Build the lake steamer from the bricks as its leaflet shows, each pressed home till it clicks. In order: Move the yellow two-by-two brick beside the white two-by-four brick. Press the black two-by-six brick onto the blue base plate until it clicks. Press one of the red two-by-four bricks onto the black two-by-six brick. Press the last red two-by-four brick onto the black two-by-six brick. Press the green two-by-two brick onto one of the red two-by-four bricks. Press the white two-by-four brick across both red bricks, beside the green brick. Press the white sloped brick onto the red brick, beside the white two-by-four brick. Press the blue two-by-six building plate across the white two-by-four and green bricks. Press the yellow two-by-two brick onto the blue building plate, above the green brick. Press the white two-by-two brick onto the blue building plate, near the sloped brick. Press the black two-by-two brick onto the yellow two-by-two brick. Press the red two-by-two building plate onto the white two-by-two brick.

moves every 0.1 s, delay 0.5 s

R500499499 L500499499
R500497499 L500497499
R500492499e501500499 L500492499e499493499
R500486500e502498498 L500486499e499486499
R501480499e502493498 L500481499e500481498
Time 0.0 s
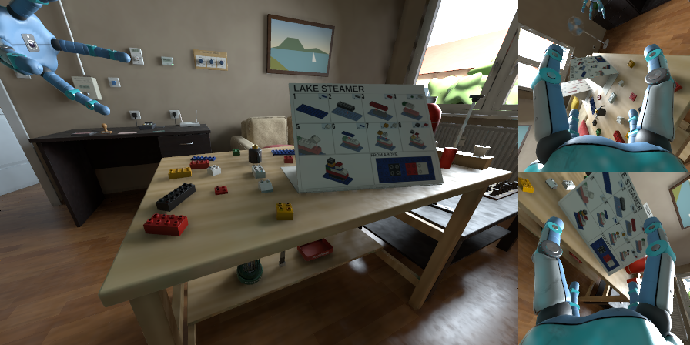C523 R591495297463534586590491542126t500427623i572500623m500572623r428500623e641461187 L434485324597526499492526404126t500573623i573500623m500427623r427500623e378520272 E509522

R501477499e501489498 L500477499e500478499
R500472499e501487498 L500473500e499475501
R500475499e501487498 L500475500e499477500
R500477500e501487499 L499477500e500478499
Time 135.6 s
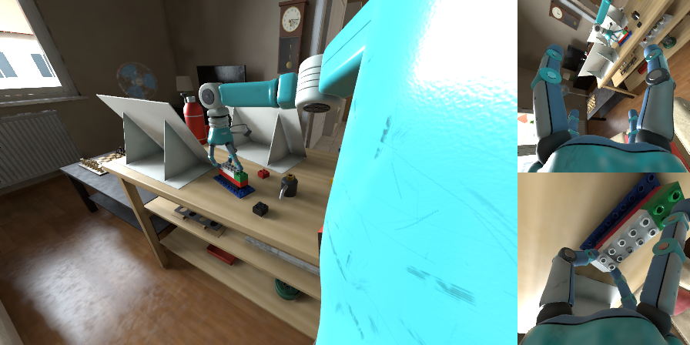C531 R467567383503600494428498431025t500482622i596500609m500520622r403500607e530506354 L385483204536526590587526458126t500573623i573500623m500427623r427500623e414515130 E440530

hold
hold
R501506499
R501501499
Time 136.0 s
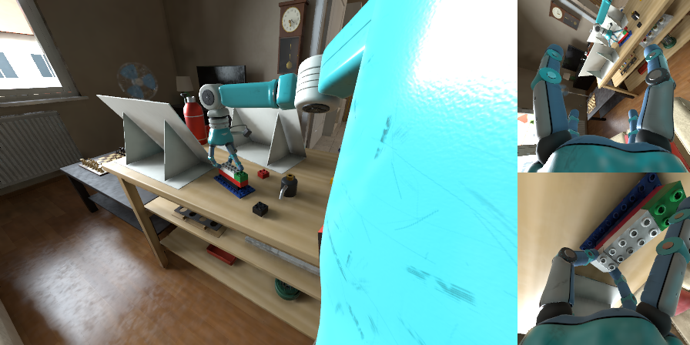C531 R466567383503600495428499431025t500482622i599500606m500520622r402500607e530506354 L385483204536526590587526458126t500573623i573500623m500427623r427500623e414515130 E440530

R501501500
hold
hold
R501501500t500513494i501500499m500480490
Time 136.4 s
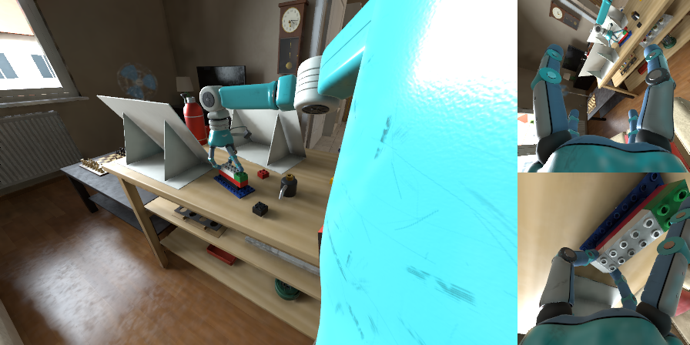C531 R466568383503600495428499431024t500482621i599500606m500520621r402500606e529506354 L385483203536526590587527458126t500573623i573500623m500427623r427500623e414515130 E440530

R501500500t500500499i501500500m500499500
Rt500499500m500501500
R501500500t500498500m500502500
Rt500497500m500503500
Rt500493500i500500501m500506500
Rt500492501i499500502m500508501r501500501
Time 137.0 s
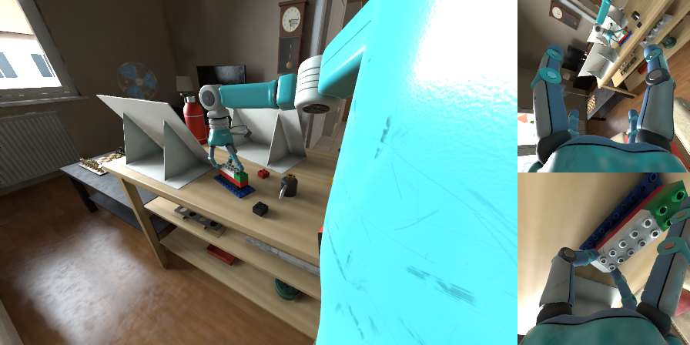C531 R467568383503600495428499431025t500481622i599500605m500520622r402500606e530506354 L385483204536526590587526458126t500573623i573500623m500427623r427500623e414515130 E440530

Rt500493501m500506501r502500502
Rt500496501
Rt500492503m500507502
Rt500480505m500520504
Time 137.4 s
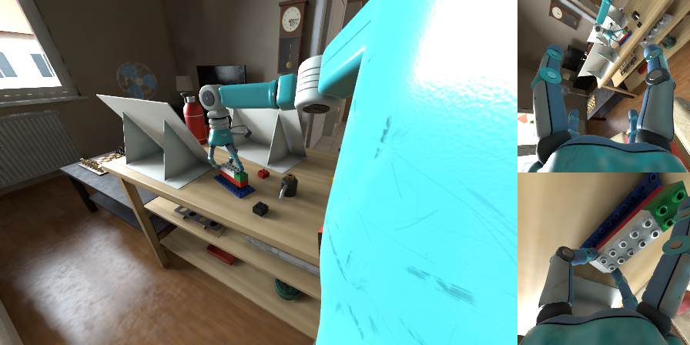C531 R467568383503600494428499431031t500479622i598500606m500523622r402500606e530506354 L385483204536526590587526458126t500573623i573500623m500427623r427500623e414515130 E440530

Rt500467503m500533502
Rt500464498m500536499
Rt500474496m500527496
Rt500485496
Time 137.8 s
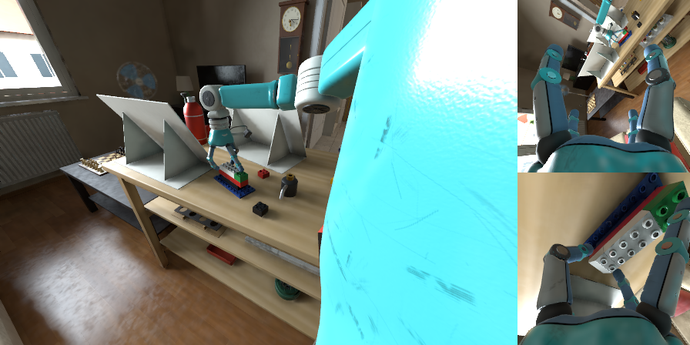C531 R467568383503600494428499431045t500471623i597500608m500530623r403500607e530506354 L385483204536526590587526458126t500573623i573500623m500427623r427500623e414515130 E440530

Rt500494498
hold
R502497498500501500500t500505500i501500499m500496500
R508489491501504498500t500513500m500488500
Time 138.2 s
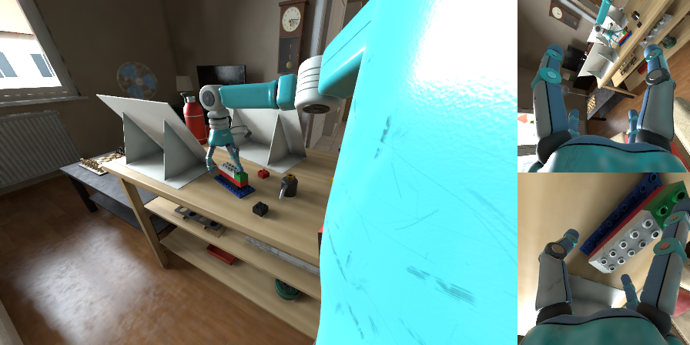C531 R467568383503600494428499431103t500441627i595500609m500557627r404500608e530506354 L385483204536526590587526458126t500573623i573500623m500427623r427500623e414515130 E440530

R516480483503507497500t500513500m500488500
R521474476504510497500t500511500m500489500
R524471472504512496500t500507500m500489500
R527472469504511496500t500505500m500489500
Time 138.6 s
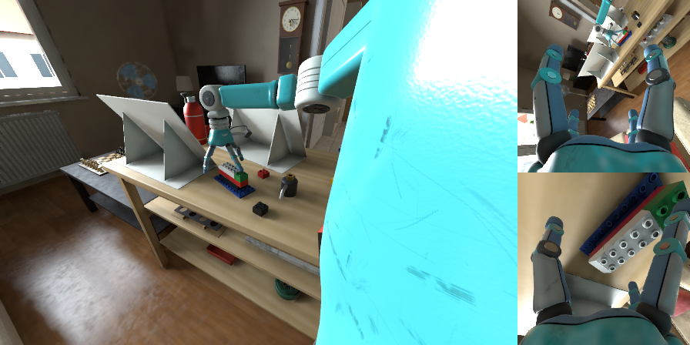C531 R467568383503600494428499431126t500427623i595500609m500572623r404500608e530506354 L385483204536526590587526458126t500573623i573500623m500427623r427500623e414515130 E440530

R529476467504510497500t500505500m500489500
R533485466503509498500t500505499m500489499
R535494466502508499500t500507500m500489496
R537502468501507500500t500508500m500488493
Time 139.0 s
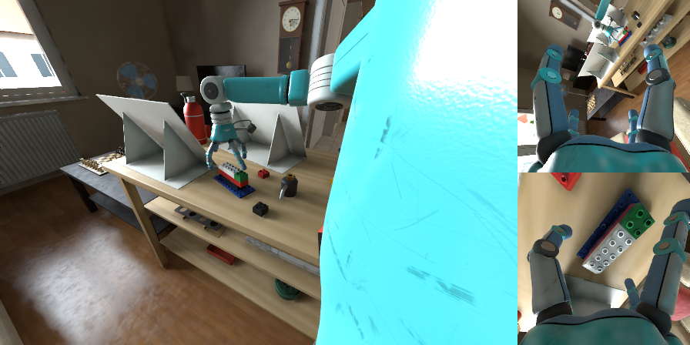C531 R473561377506600498421504439106t500440623i595500610m500560623r404500608e539505355 L385483204536526590587526458126t500573623i573500623m500427623r427500623e414515130 E440530

R539507470500506500500t500509500m500487489
R542509475497505501500t500508498m500495495
R545509479495503503500t500508496m500496495e548484486
R546506484493501505500t500509493m500498497e549476483
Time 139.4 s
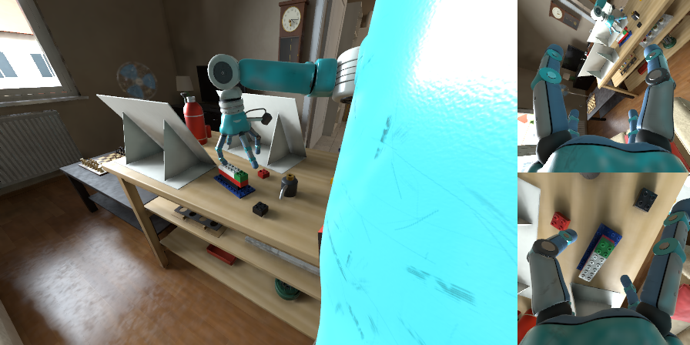C531 R486551363511599503413511452087t500447623i595500610m500548623r404500608e553501356 L385483204536526590587526458126t500573623i573500623m500427623r427500623e414515130 E440530

R546504486491500505500t500511490m500497497e549472480
R545501485490498505500t500511494i501500499m500493497r501500501e546477475
R544499482490497505500t500499500m500499499r500500501e546492466
R543499478491497504500t500499499e543501461
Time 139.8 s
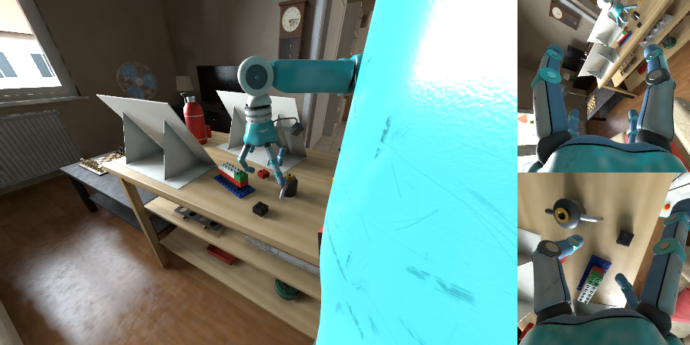C531 R503554350510599502409510461063t500456623i595500610m500533614r404500608e571498353 L385483204536526590587526458126t500573623i573500623m500427623r427500623e414515130 E440530

R542501474493497503500t500499497
R538508471496496502500t500505497m500496498
R533517470500495501500t500498502m500501501
R526526473504494501500t500500499m500501501
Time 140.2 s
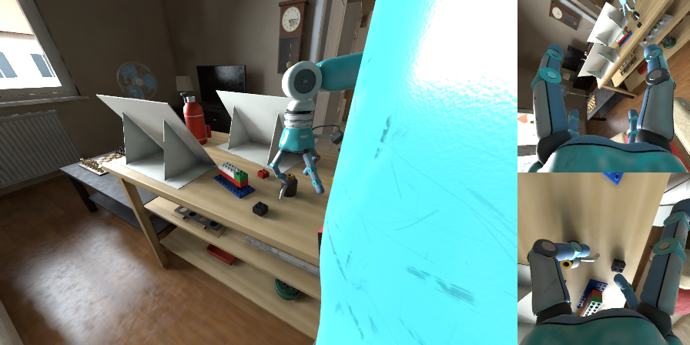C531 R525556342502599488409497460045t500470613i595500610m500529611r404500608e597487340 L385483204536526590587526458126t500573623i573500623m500427623r427500623e414515130 E440530

R519533478507492500500i502500498r498500498
R515530482511491499500
R514521485514491499500t500501499
R510510490511494499500
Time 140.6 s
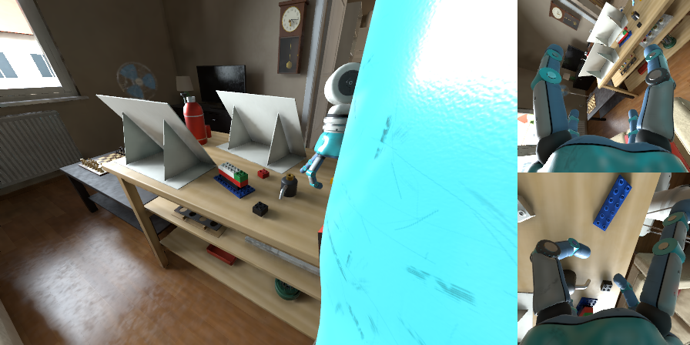C531 R540558332498598479411489456047t500469612i594500610m500529610r405500610e609486327 L385483204536526590587526458126t500573623i573500623m500427623r427500623e414515130 E440530

R504502496505497500500i503500497
hold
hold
R499508501
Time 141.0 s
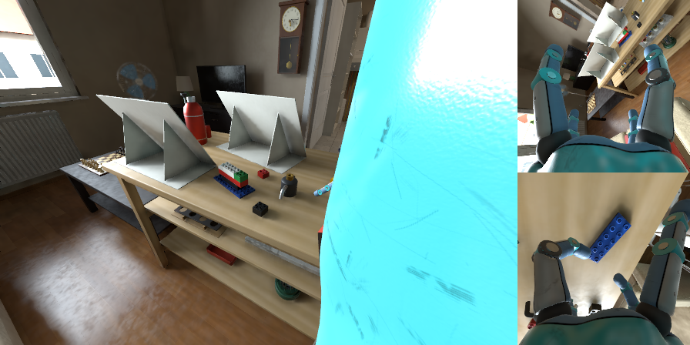C531 R549571323499599490416494445047t500469611i594500610m500530611r405500610e616489316 L385483204536526590587526458126t500573623i573500623m500427623r427500623e414515130 E440530

R498517501500499500500
R498519500
R499517500500499500500
R500513500
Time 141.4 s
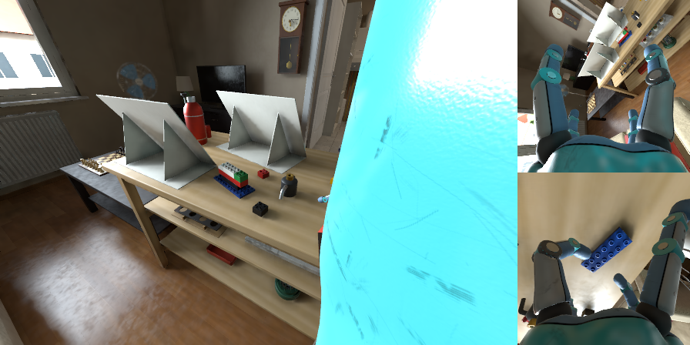C531 R552574320500600500420500440047t500469611i594500610m500530611r405500610e618489312 L385483204536526590587526458126t500573623i573500623m500427623r427500623e414515130 E440530

R500509500
R500505500
hold
Rm500501501
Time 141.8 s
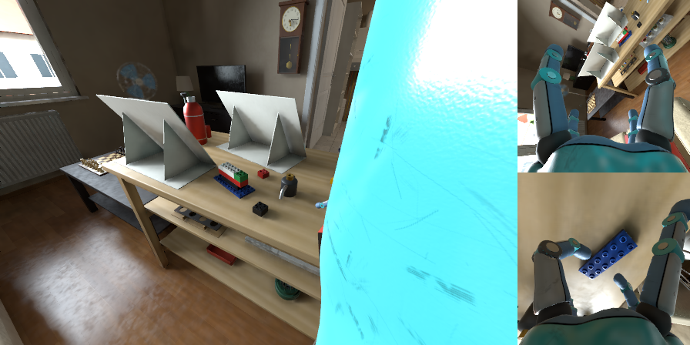C531 R551580321500600500420500440047t500470611i594500610m500530611r405500610e616494312 L385483204536526590587526458126t500573623i573500623m500427623r427500623e414515130 E440530

Rt500500501
Rt500503501i502500498m500497501
R501501500t500511501m500489501
hold
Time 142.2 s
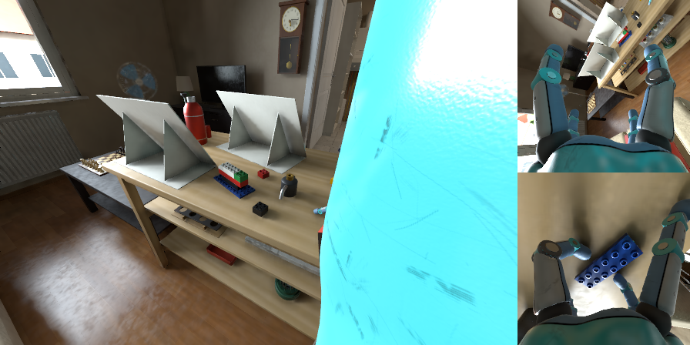C531 R551584321500600500421500439046t500470610i594500610m500530610r405500610e615497312 L385483204536526590587526458126t500573623i573500623m500427623r427500623e414515130 E440530

Rt500511501m500489501
Rt500502499i502500498m500496498r499500499
Rt500507495i499500500m500488492r501500501
Rt500513490i497500502m500480484r503500503
Rt500514490i495500504m500479484r506500504
Rt500515490i494500505m500477484r507500505
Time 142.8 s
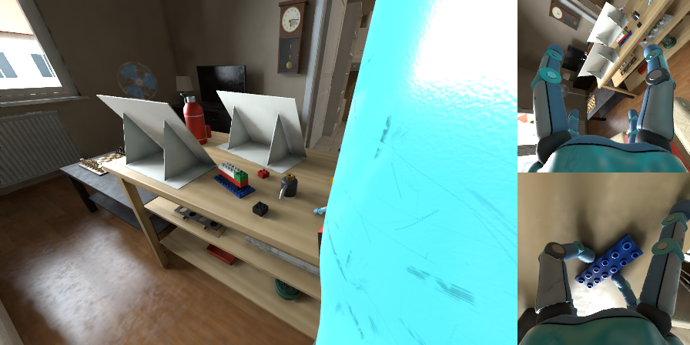C531 R551584321500600500421500439032t500478611i594500610m500523610r405500610e615497312 L385483204536526590587526458126t500573623i573500623m500427623r427500623e414515130 E440530

Ri494500505r505500504
Rt500515490i493500505r505500504
hold
hold
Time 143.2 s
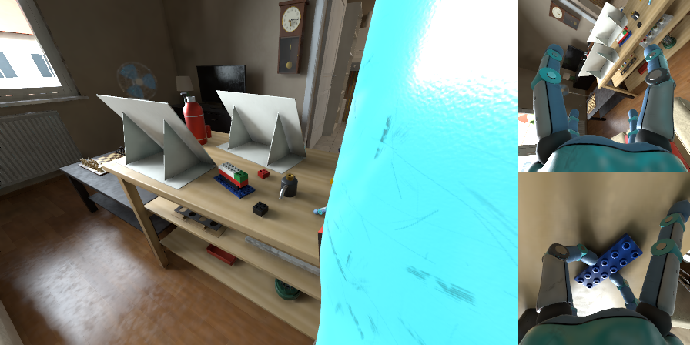C531 R551584321500600500421500439027t500480610i593500611m500520609r406500610e615497312 L385483204536526590587526458126t500573623i573500623m500427623r427500623e414515130 E440530

Rt500516489i506500495m500477483r495500495
Rr491500492
Ri506500495r489500489
Rr495500495
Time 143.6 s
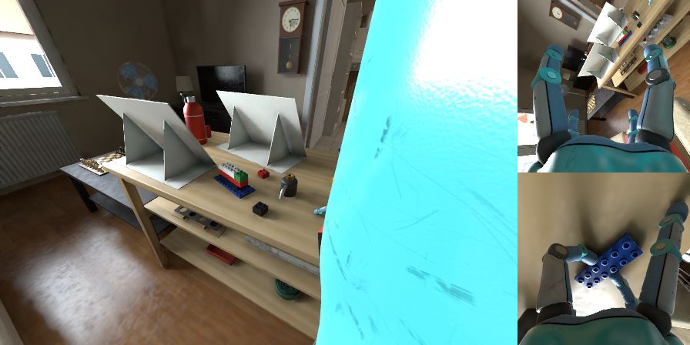C531 R551584321500600500421500439026t500480610i592500613m500520610r407500611e615497312 L385483204536526590587526458126t500573623i573500623m500427623r427500623e414515130 E440530

Ri501500499r501500501
Rr504500504
hold
hold
hold
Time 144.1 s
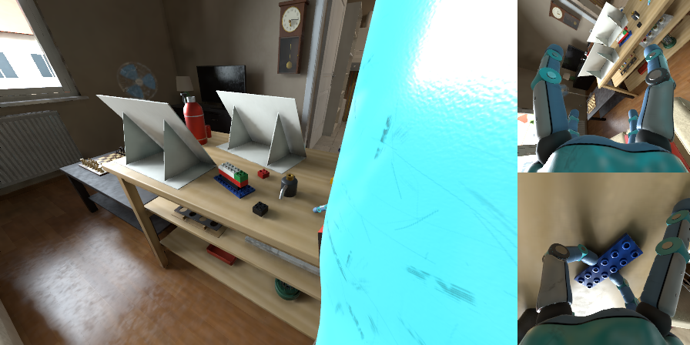C531 R551584321500600500421500439026t500480610i597500608m500520610r399500603e615497312 L385483204536526590587526458126t500573623i573500623m500427623r427500623e414515130 E440530

R499490507498501502500e502492503
R497477514495503505500e503479508
R494465519494503506500e504469512
R490458522495502506500
R484457523497502505500e499477513
R478460523498502503500e495499510
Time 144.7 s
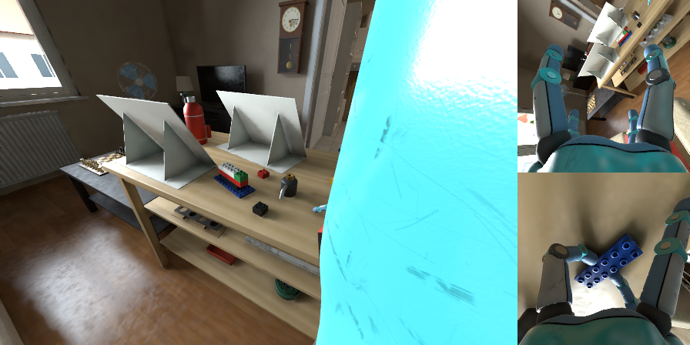C531 R551583321499600499421499439026t500480610i596500609m500520610r402500607e615497312 L385483204536526590587526458126t500573623i573500623m500427623r427500623e414515130 E440530

R471468526500503501500e485509521
R464478528501503500500
R459487528502503499500
R457492526503503498500
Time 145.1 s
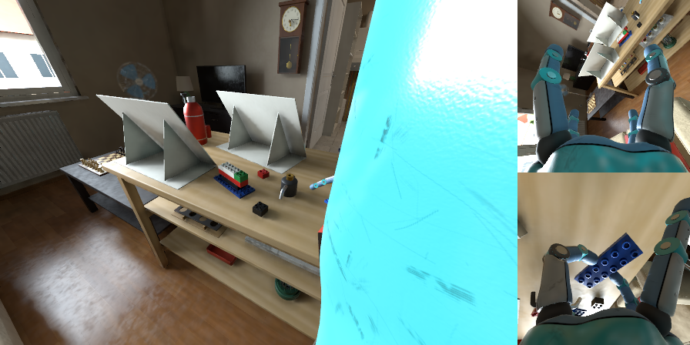C531 R547568329491599492419488443026t500480610i596500609m500520610r402500607e616486316 L385483204536526590587526458126t500573623i573500623m500427623r427500623e414515130 E440530

R456494525504504498500
R455495524504504498500e455510535
R454497524504503498500e454517529
R454497524504502498500e454523523
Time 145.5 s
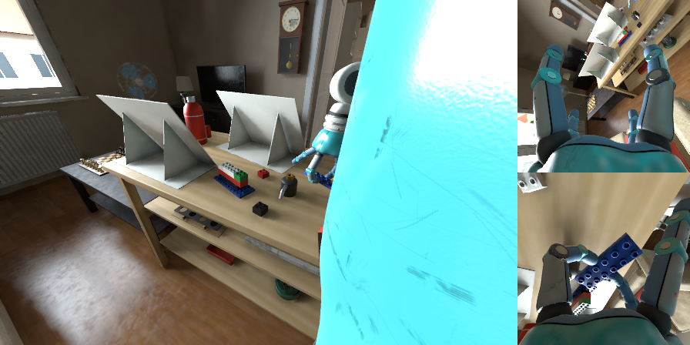C531 R533556341489599492417487446026t500480610i596500609m500520610r402500607e610486326 L385482204536526590587526458126t500573623i573500623m500427623r427500623e414515130 E440530

R454497524503501499500e453522519
R454499525502500499500e453521515
R455500526502498500500e454520511
R457502527501496500500
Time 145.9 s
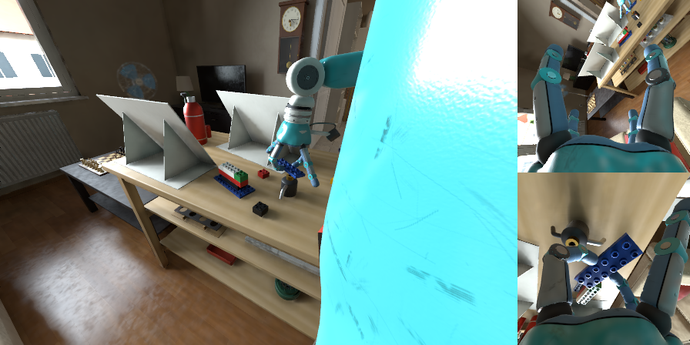C531 R514554351493600498414493450026t500480610i596500609m500520610r402500607e592489344 L385483204536526590587526458126t500573623i573500623m500427623r427500623e414515130 E440530

R461508525500492500500
R467514522500488500500
R480519512499486499500
R493520502499487498500
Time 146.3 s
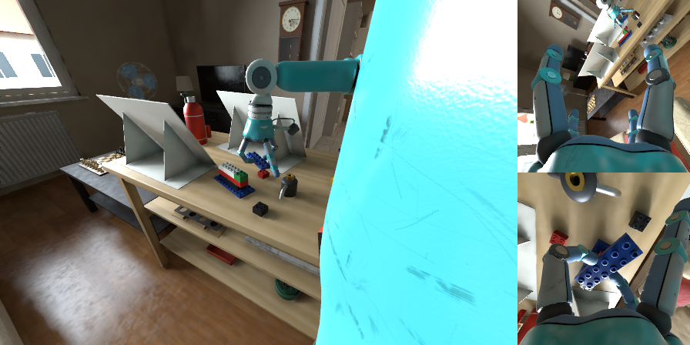C531 R494555362496600502413497451026t500480610i596500609m500520610r402500607e571498352 L385483204536526590587526458126t500573623i573500623m500427623r427500623e414515130 E440530

R499512498500492499500
R501503499
R501499500500499500500
hold
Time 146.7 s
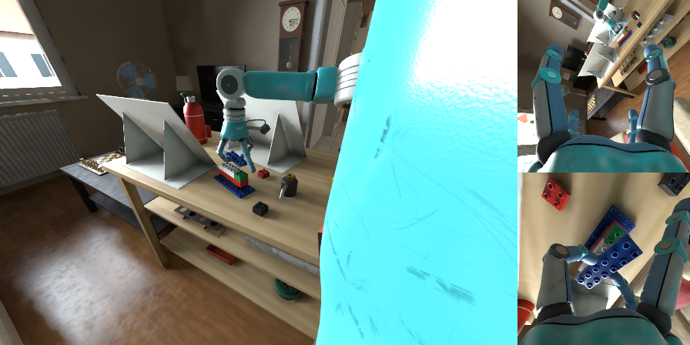C531 R478559372497600501421498439026t500480610i596500609m500520610r402500607e552504355 L385483204536526590587526458126t500573623i573500623m500427623r427500623e414515130 E440530

hold
R501501498501501499500
R501503497
R501503498
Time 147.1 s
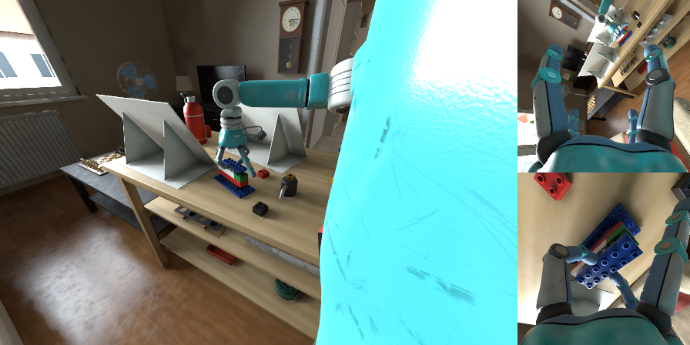C531 R477564372498600500428499431026t500480610i596500609m500520610r402500607e548506354 L385483204536526590587526458126t500573623i573500623m500427623r427500623e414515130 E440530

R501502499
R501502500
R501502500
R501501500
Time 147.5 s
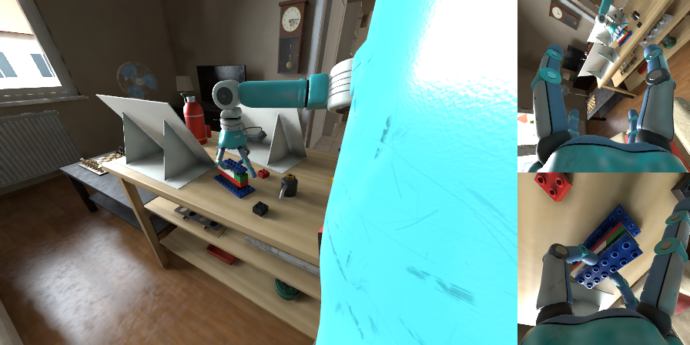C531 R477565372500600500427500431026t500480610i596500609m500520610r402500607e548507354 L385483204536526590587526458126t500573623i573500623m500427623r427500623e414515130 E440530

hold
hold
hold
R500500499
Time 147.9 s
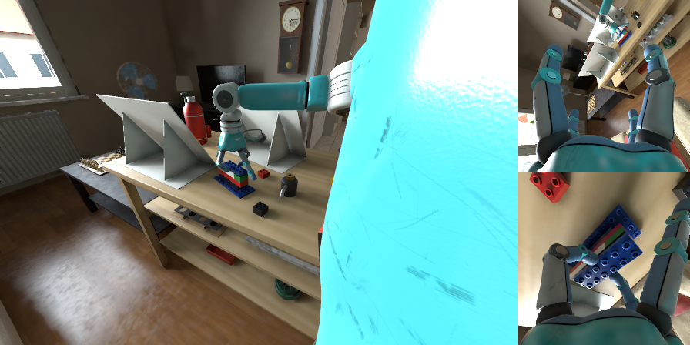C531 R477566372499600500427500431026t500480610i596500609m500520610r402500607e548507354 L385483204536526590587526458126t500573623i573500623m500427623r427500623e414515130 E440530

R499500499
hold
R501500499
hold
R502500500
hold
R501501501
R500503500
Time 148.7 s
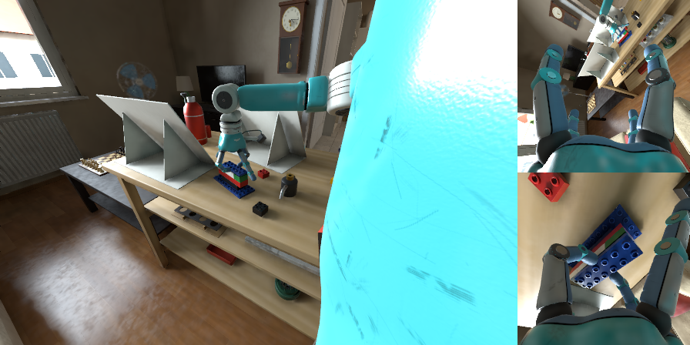C531 R477567372499600501427500431026t500480610i596500609m500520610r402500607e548507354 L385483204536526590587526458126t500573623i573500623m500427623r427500623e414515130 E440530

R500506500
R500511499
R501514499
R501510499
hold
R501504499499500499500
R501500499r501500501
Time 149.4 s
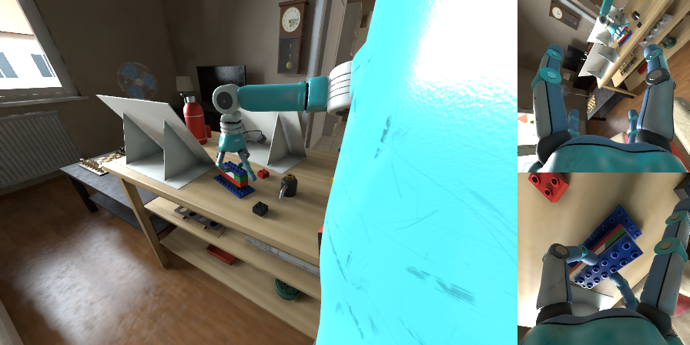C531 R477567372499600501427500431027t500480610i596500609m500521610r402500607e548508354 L385483204536526590587526458126t500573623i573500623m500427623r427500623e414515130 E440530

R500500499
hold
hold
hold
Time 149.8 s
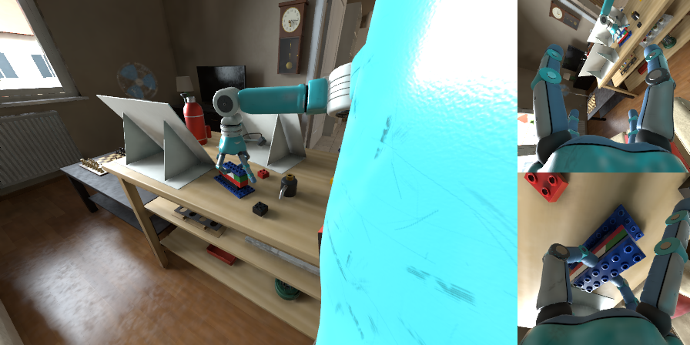C531 R477569372499600501427500431024t500482607i596500609m500520607r402500607e548508354 L385483204536526590587526458126t500573623i573500623m500427623r427500623e414515130 E440530

R500498499
R500496499
hold
hold
hold
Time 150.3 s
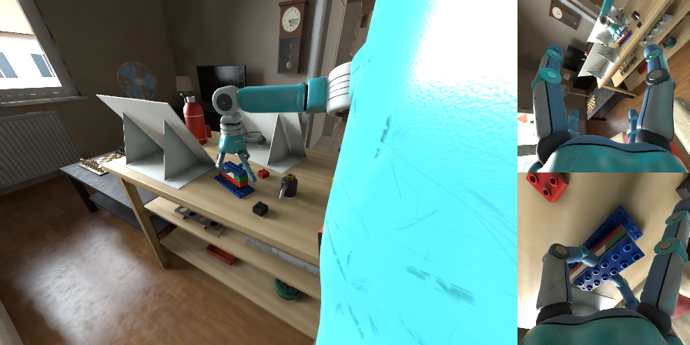C531 R477568372500600501427500431025t500482608i596500609m500520608r403500607e548508354 L385483204536526590587526458126t500573623i573500623m500427623r427500623e414515130 E440530

R501499500
R501501500
hold
hold
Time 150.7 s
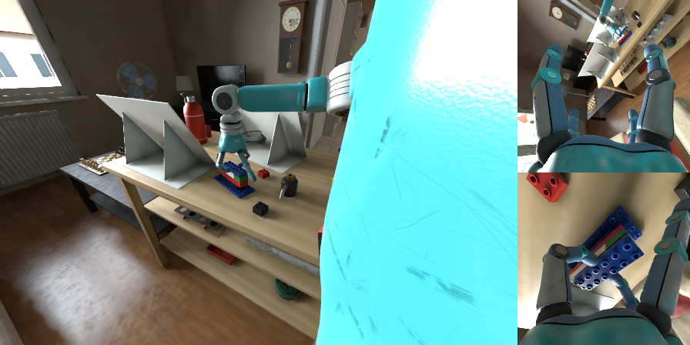C531 R477567371500600500427500431025t500481609i596500609m500520609r403500607e548508354 L385483204536526590587526458126t500573623i573500623m500427623r427500623e414515130 E440530

hold
Rt500508495i501500500m500487493
Rt500500501m500499500
Rt500498500m500501500
Rt500497500i500500501m500502500
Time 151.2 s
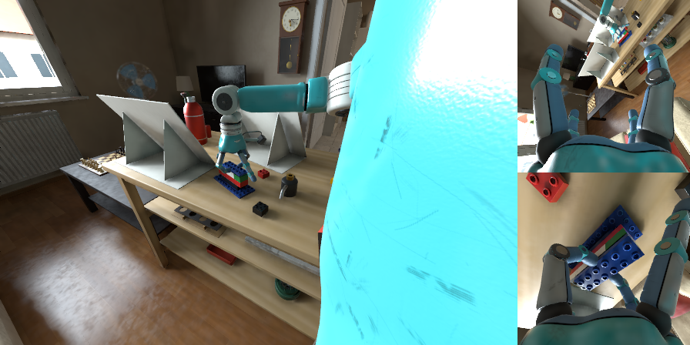C531 R477568372500600500427500431025t500481609i596500609m500520609r403500607e548508354 L385483204536526590587526458126t500573623i573500623m500427623r427500623e414515130 E440530

Rt500496500i498500502m500503500
Rt500492501i499500501m500507501
Rt500492502i499500500m500509502
Rm500506501r501500501
Ri503500497
Ri502500498
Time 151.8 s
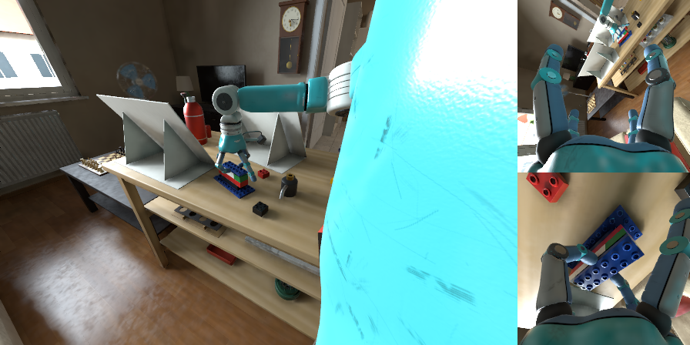C531 R477568372500600500427500431029t500479609i596500608m500522609r403500607e548508354 L385483204536526590587526458126t500573623i573500623m500427623r427500623e414515130 E440530

Rt500499500i502500498
hold
Ri504500496m500501501
hold
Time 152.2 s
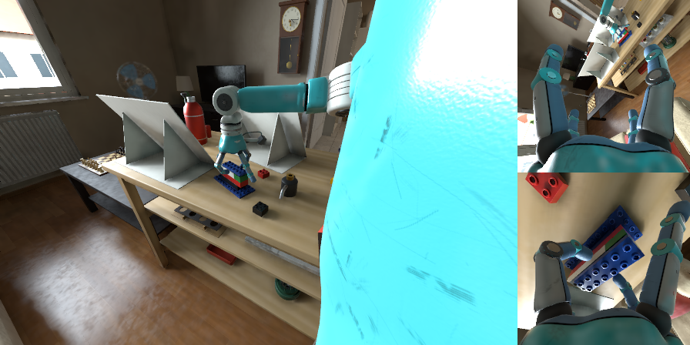C531 R477568372500600500427500431045t500471611i593500611m500529611r403500608e548508354 L385483204536526590587526458126t500573623i573500623m500427623r427500623e414515130 E440530

hold
R500489499
R500479499
R501474499
R501476499
R501485499
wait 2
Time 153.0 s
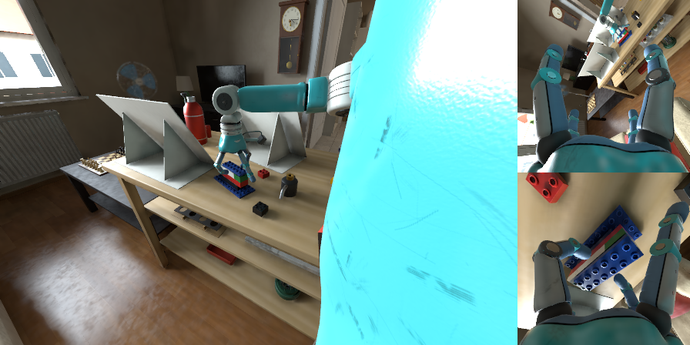C531 R477566371500600500427500431048t500469611i592500612m500531611r404500608e548507354 L385483204536526590587526458126t500573623i573500623m500427623r427500623e414515130 E440530

hold
Ri498500501r510500507
Ri494500505r514500510
Ri492500506r515500510
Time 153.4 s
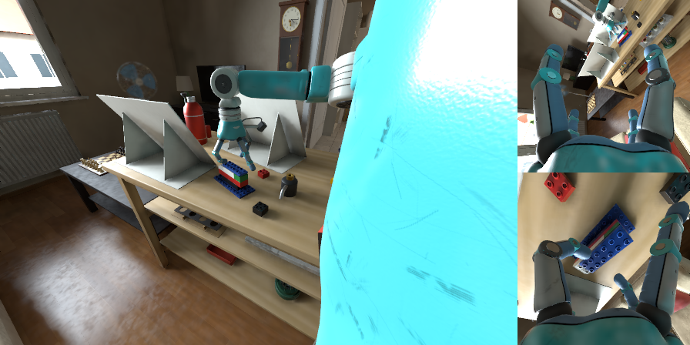C531 R477558371500600501427500431048t500469611i592500612m500531611r404500608e549504356 L385483204536526590587526458126t500573623i573500623m500427623r427500623e414515130 E440530

Ri485500509r515500509
Ri485500509r516500508
Ri484500508r516500507
Ri485500506r516500506
Rr517500505
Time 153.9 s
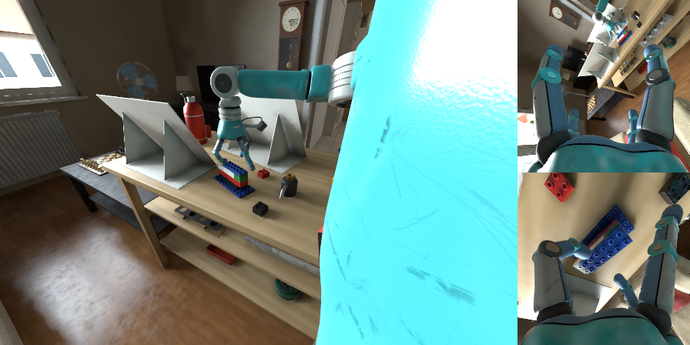C531 R477558371500600500427500431048t500469611i588500616m500531611r413500615e549504355 L385483204536526590587526458126t500573623i573500623m500427623r427500623e414515130 E440530

Ri491500503r517500504
Ri492500502r513500502
Rr510500501
Ri495500501r507500500
